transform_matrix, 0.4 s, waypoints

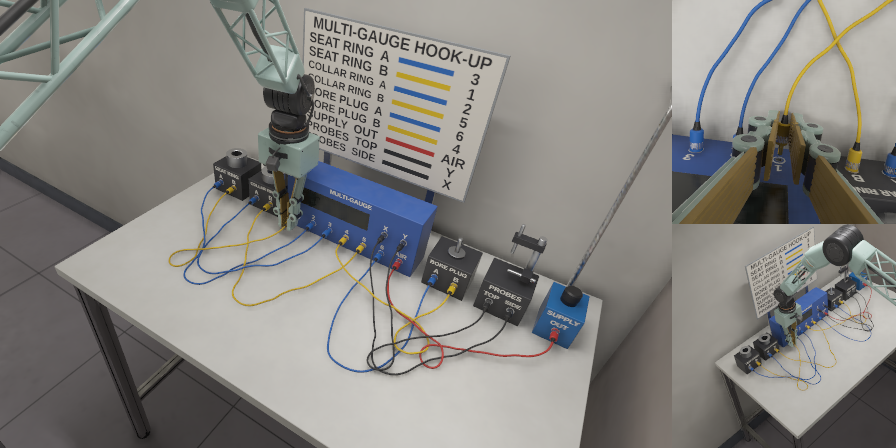R 929 144 53, 0 0 -100, 0 100 0, 13. Base. Camera 193 -384 754, 70 37 -62, 52 -85 8
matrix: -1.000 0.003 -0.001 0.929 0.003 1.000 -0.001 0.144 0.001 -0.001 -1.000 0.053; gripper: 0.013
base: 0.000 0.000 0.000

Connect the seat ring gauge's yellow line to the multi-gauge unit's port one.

matrix: -1.000 0.003 -0.003 0.943 0.003 1.000 0.000 0.143 0.003 0.000 -1.000 0.053; gripper: 0.000
base: -0.001 0.000 0.000
